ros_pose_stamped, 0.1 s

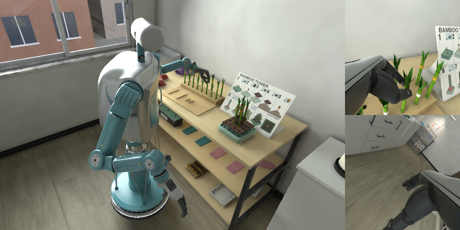R 324 -502 58, 0 -1 -100, 82 -58 0, 96, tips 15 -12 123, 21 106 124, 4 106 125. L 444 507 152, 46 -54 -70, -76 -65 0, 1, tips 15 -34 124, 16 -56 125, 7 -44 73. Base. Camera 372 -1024 879, -10 81 -57, 99 14 2
right_pose: {position: {x: 0.3235, y: -0.5019, z: 0.0578}, orientation: {x: 0.888, y: 0.459, z: -0.003, w: 0.002}}
right_gripper: {position: 0.0960}
right_thumb: {thumb_x: 0.0150, thumb_y: -0.0121, thumb_z: 0.1231}
right_index: {index_x: 0.0212, index_y: 0.1057, index_z: 0.1242}
right_middle: {middle_x: 0.0040, middle_y: 0.1063, middle_z: 0.1253}
left_pose: {position: {x: 0.4435, y: 0.5074, z: 0.1517}, orientation: {x: 0.837, y: -0.388, z: 0.350, w: 0.162}}
left_gripper: {position: 0.0007}
left_thumb: {thumb_x: 0.0151, thumb_y: -0.0344, thumb_z: 0.1243}
left_index: {index_x: 0.0161, index_y: -0.0564, index_z: 0.1254}
left_middle: {middle_x: 0.0066, middle_y: -0.0437, middle_z: 0.0728}
base: {forward: 0.0000, left: 0.0000, turn_left: 0.000}

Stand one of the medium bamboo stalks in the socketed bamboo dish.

right_pose: {position: {x: 0.3235, y: -0.5020, z: 0.0578}, orientation: {x: 0.888, y: 0.459, z: -0.003, w: 0.002}}
right_thumb: {thumb_x: 0.0150, thumb_y: -0.0120, thumb_z: 0.1231}
right_index: {index_x: 0.0212, index_y: 0.1056, index_z: 0.1243}
left_pose: {position: {x: 0.4435, y: 0.5074, z: 0.1557}, orientation: {x: 0.837, y: -0.388, z: 0.350, w: 0.162}}
left_gripper: {position: 0.0000}
left_thumb: {thumb_x: 0.0160, thumb_y: -0.0457, thumb_z: 0.1205}
left_index: {index_x: 0.0179, index_y: -0.0458, index_z: 0.1219}
left_middle: {middle_x: 0.0066, middle_y: -0.0437, middle_z: 0.0698}
